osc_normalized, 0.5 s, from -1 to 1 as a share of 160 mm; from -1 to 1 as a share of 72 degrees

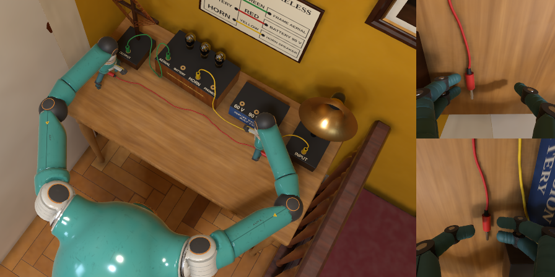R 573 -319 34, -4 -14 -99, 98 -19 -1, 30, tips 0 -24 130, 12 24 130, -12 23 130. L 647 361 37, -4 15 -99, -98 18 6, 86, tips 0 56 146, 12 -47 146, -12 -48 147. Base. Camera -93 -236 1743, 35 7 -93, 34 -94 6

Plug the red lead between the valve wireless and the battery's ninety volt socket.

[0.005, 0.000, -0.086, 0.001, 0.001, -0.007, 0.52, 0.000, 0.000, 0.000, 0.000, 0.000, 0.000, 0.000, 0.000, 0.000, 0.121, -0.042, -0.046, -0.015, -0.041, 0.034, 0.20, 0.000, -0.083, -0.049, 0.000, 0.108, -0.078, 0.000, 0.112, -0.093, 0.000, 0.000, 0.000]
